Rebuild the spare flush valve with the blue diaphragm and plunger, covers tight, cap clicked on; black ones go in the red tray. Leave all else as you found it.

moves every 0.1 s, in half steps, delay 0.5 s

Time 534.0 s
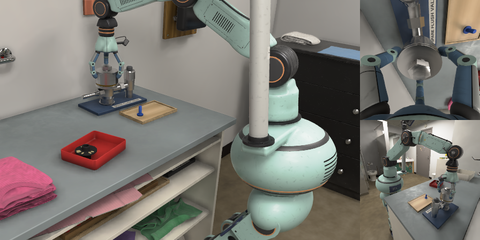C523 R433618633500600500514500401083t500449647i543524646m457524646e508533595

R499502502498606499500
R499502502498608499500
R499504502501608498500
R499502502501608498500
R499502502500606500500
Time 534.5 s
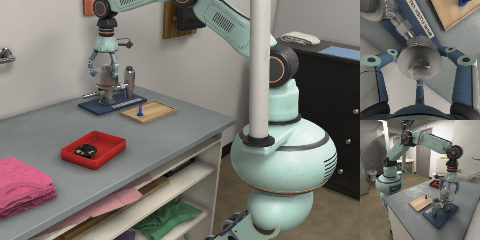C523 R433618633500600500461500408083t500449647i543524646m458524646e508533595

R499504502500608500500
R499502502499610497500
R499502502499608497500
R502502501500606500500
R502502501500606500500
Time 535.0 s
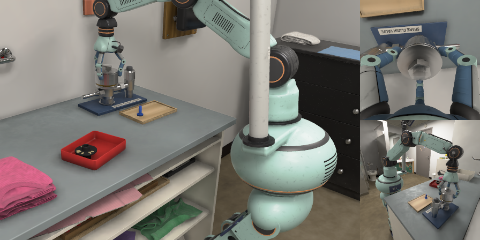C523 R433618634500600500400500493083t500449647i543524646m458524646e508533595

R502502501501608498500
R500502500501608498500
R500502500498606499500
R500502500498606499500
R500502500501608498500
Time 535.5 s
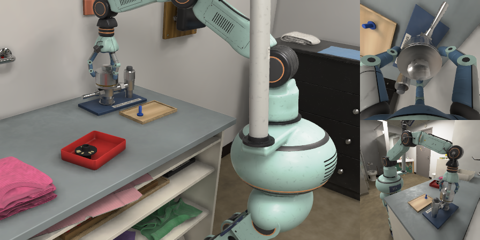C523 R434618634499600500441499581083t500449647i543524646m458524646e508533595

R501502498501608498500
R501502498498606499500
R500502500498606499500
R500502500501608498500
R499502497501606498500m519491497
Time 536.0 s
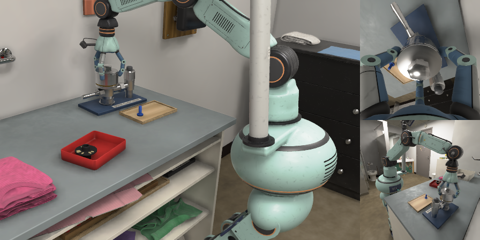C523 R434618634500600500537500593083t500449647i543524646m457523646e508533595

R498504499498600499500t500510499i486494498m515493498
R500504500498570499500t500503500i495498500m505498500
Rt500499500i501500500m499500500
R500504500500466500500t500497500i503501500m497501500
R500504500500416500500t500495500i504502500m496502500
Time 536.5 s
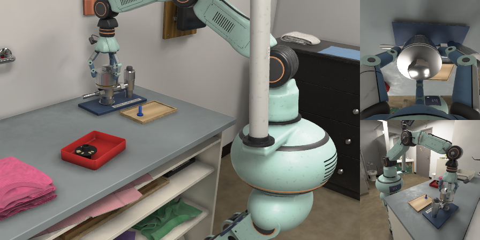C523 R434618633500600501598500519083t500449647i543524646m457524646e508532595

R500500500500394500500
R498498499499390502500t500499500
R498498499499392502500i501501500m499501500
R500500500499388502500i501501500m499501500
R500500500500388500500m499501500
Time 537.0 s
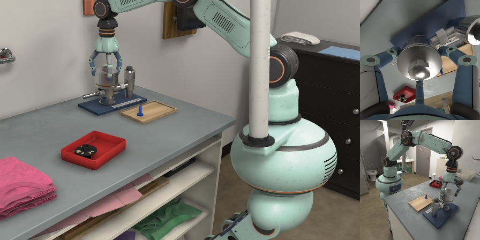C523 R434619633500600500600500498089t500446647i545525646m455525646e508533595

R500500500500390500500
R500500500500390500500i500501500m500501500
R500500500499392502500
R500500500499392502500
R499500502500390500500
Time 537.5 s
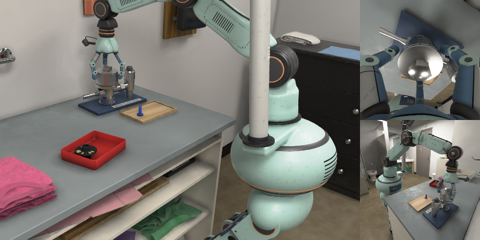C523 R434619633500600500553500585094t500444647i548527646m452527646e508533595

R499500502500390500500
R500500500500390500500
R500500500500390500500
R500500500499390502500
R500500500499390502500
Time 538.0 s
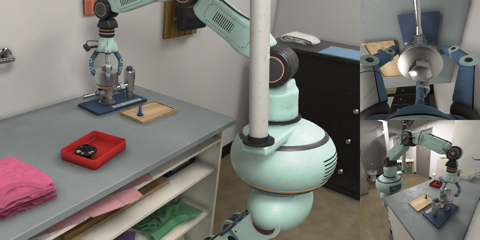C523 R434618633500600500455500589095t500444647i548527646m452528646e508533595

R500500500500390500500
R498500499500390500500
R498500499500390500500
R500500500500390500500
R500500500499390502500
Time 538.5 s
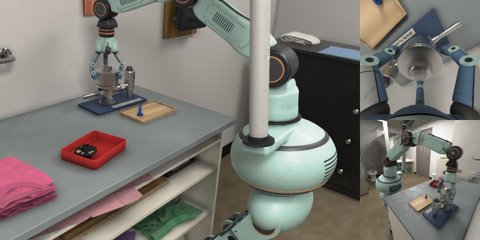C523 R434618633499600500400499507095t500444647i548528646m452528646e508533595

R500500500499390502500
R500500500500390500500
R500500500500388500500
R500500500499390502500
R500498500499392502500
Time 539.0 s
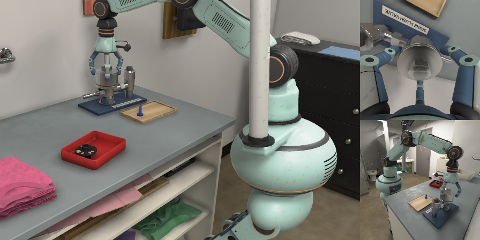C523 R433618633500600500443500418095t500444647i548528646m452528646e508533595

R500498500501396503500t500506500i495497500m505497500
R500500500501430503500t500511500
R500500500500466500500i495497500
R500500500500488500500t500499500i500499500m504497500
R500502500500496500500t500503499i495496500m505497500
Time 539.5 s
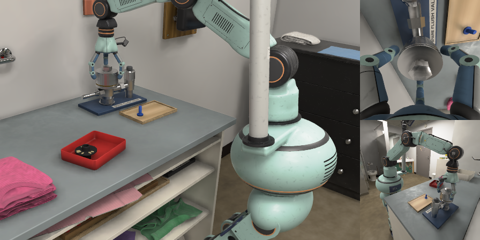C523 R433618633500600499541499409095t500444647i548528646m452528646e508533595

R500500500t500510499i487491499m513492499
Rt500517497i479487496m520489496
R500500500500508500500t500517497i479487496m521488496
R500500500500546500500
R499500502501586498500
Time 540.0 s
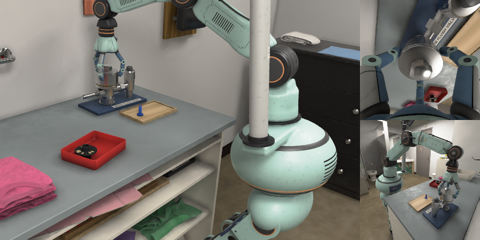C523 R433618633500600500577500436086t500449647i545527646m456525646e508533595

R499500502501606498500i479487496
R499500502500612500500
R499500502500610500500
R499500502501608498500
R499500502501608498500
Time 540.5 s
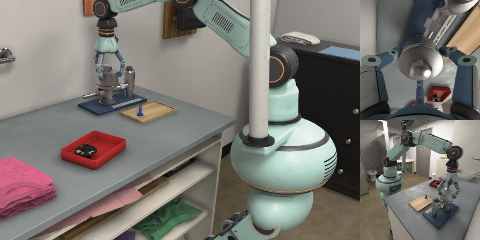C523 R433618633500600500560500420083t500451646i544526646m458525646e508533595

R499500502501610498500
R499500502500612500500
R499500502500610500500
R502500501499608497500
R502500501499610497500m518488496
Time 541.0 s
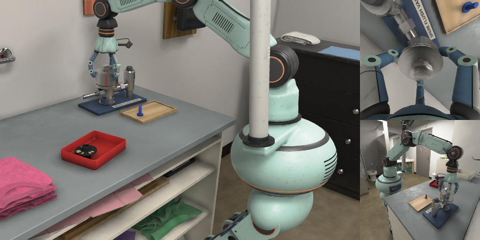C523 R433618634500600500463500407083t500451646i544526646m458525646e508533595

R502500501501610498500
R502500501500612500500
R500500500498610499500
R500500500499610497500
R500500500499612497500
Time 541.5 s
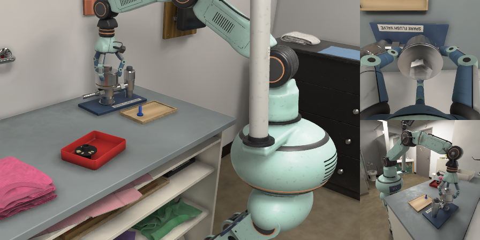C523 R434618634500600500401500484083t500451646i544525646m459525646e508533595

R500500500500610500500
R500500500500608500500
R500500500498610499500
R500500500498612499500
R500500500498610499500
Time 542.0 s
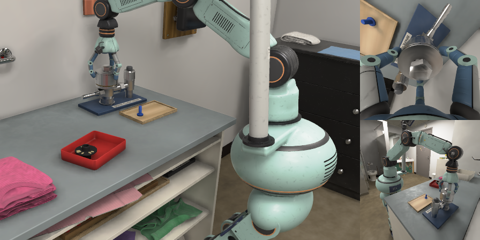C523 R434618634500600501437500577083t500450646i544525646m459524646e508533595

R500500500500610500500
R500500500500608500500
R498500499498608499500
R498500499498608499500
R498500499500612500500
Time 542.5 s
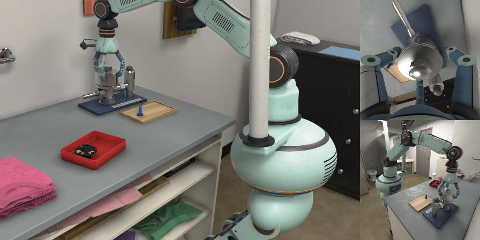C523 R434619633500600500534500594083t500450646i544525646m458524646e508533595

R498500499500604500500t500513499i485490498m514491498
R499500502500572500500t500504500i495497500m505497500
Rt500499500i501500500m499500500
R500500500500466500500t500497500i503501500m498501500
R500500500500416500500t500495500i504502500m496502500
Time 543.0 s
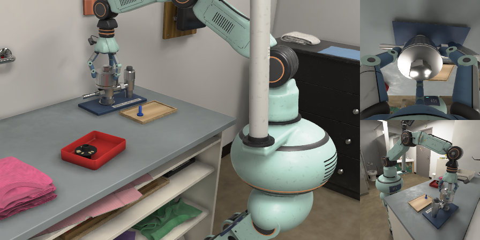C523 R434619633500600500598500520083t500450646i543525646m458524646e508533595

R500500500500392500500t500495500i504502500m496503500
R500500500499390502500t500497500i502501500m496504500
R500500500499390502500m498502500
R500500500500392500500
R500500500500390500500t500501500m501500500
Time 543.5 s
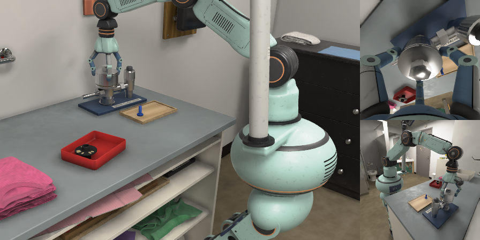C523 R434619633500600500600500498088t500448646i546527646m455525647e508533595

R500500500500390500500
R500500500499390502500
R500500500499390502500
R500500500500390500500
R500500500500390500500
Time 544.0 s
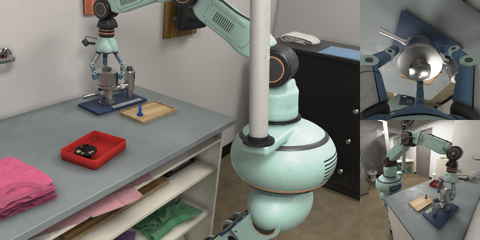C523 R433619633500600500553500585096t500444646i548528646m451528647e508533595

R500500500500390500500
R500500500500390500500
R500500500500390500500
R500500500499388502500
R500500500499388502500
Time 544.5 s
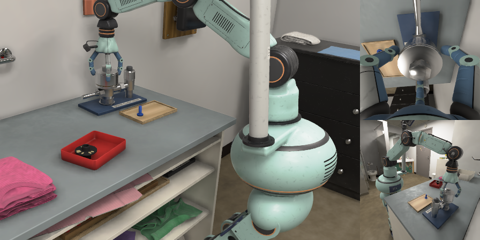C523 R433619633500600500455500589095t500445646i548528646m452528647e508533595

R500500500500390500500
R500500500500390500500
R500500500500390500500
R500500500500390500500
R500500500500390500500
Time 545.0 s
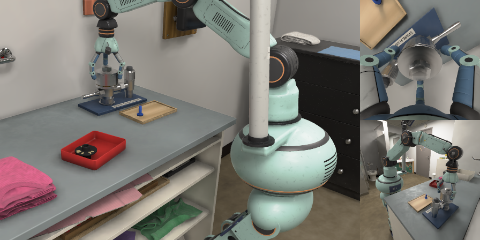C523 R433619633500600500401500517095t500445646i548528646m452528647e508533595

R500500500499390502500
R500500500499392502500
R500500500500390500500
R500500500500390500500
R500500500499392502500
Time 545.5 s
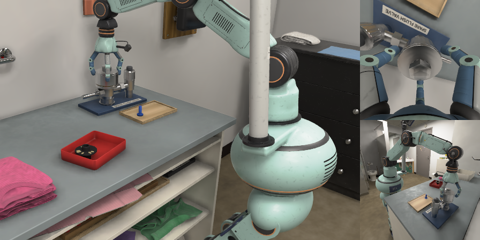C523 R434618633500600500443500418095t500445646i548528646m452528647e508533595

R500500500499398502500t500505500i495497500m505497500
R500500500499428502500t500501500i498499500m502498500
R500500500500464500500t500506500i491495500m508495500
R500500500i495497500m504497500
Ri500499500m500501500
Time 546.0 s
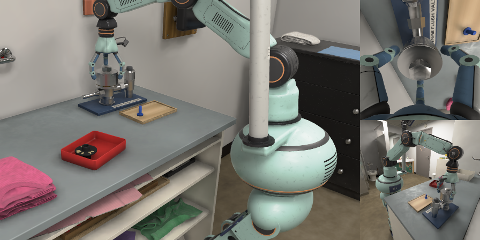C523 R434619633500600500541500409095t500445646i548528646m452528647e508533595

Rt500505500i493496500m507496500
Rt500511499i484491498m516491498
R500500500500508500500t500516498i477487496m523487496
R500500500500546500500
R500500500500586500500t500516498
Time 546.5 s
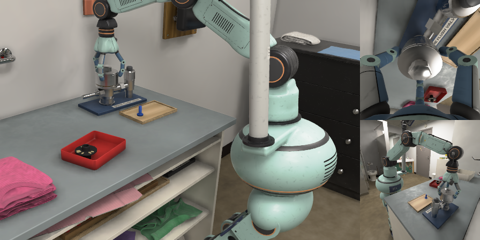C523 R434618633500600500577500436087t500449647i544526647m455526647e507533595

R500500500500604500500m521489496
R500500500501608498500
R500500500501610498500
R501500498501610498500
R501500498501612498500
R501500498501610498500
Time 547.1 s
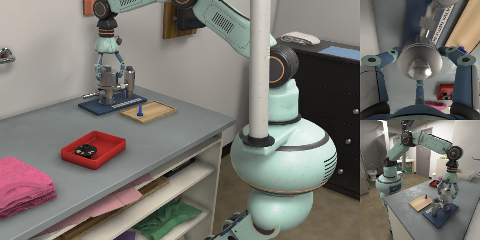C523 R433619633500600500551500414083t500450647i543524647m457524647e508533595

R501500498500610500500
R501500498498608499500
R501500498499612497500
R501500498499610497500
R502500496501608498500
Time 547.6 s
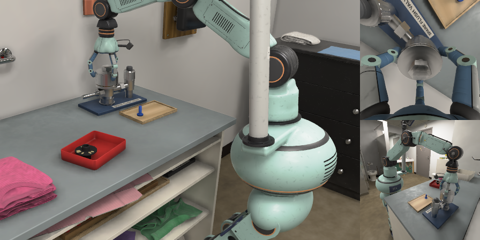C523 R433619633500600500444500417083t500450647i543524647m457524647e508533595

R500500496501608498500
R499500497498608499500
R499500497498610499500
R499500497498610499500
R499500497498612499500
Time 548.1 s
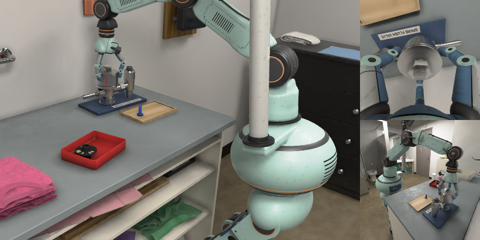C523 R434619633500600500400500506083t500450647i543525647m457524647e508532595

R499500497498610499500
R499500497499610497500
R498500499498610499500
R498500499500610500500
R498500499500608500500
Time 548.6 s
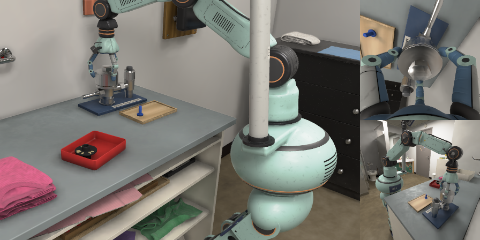C523 R434619633500600500453499588083t500451647i543525647m456525647e508533595

R498500499498610499500
R498500499498612499500
R498500499500610500500
R498500499500610500500i479489496m522489496
R498500499500604500500t500511498i484491497m517491497
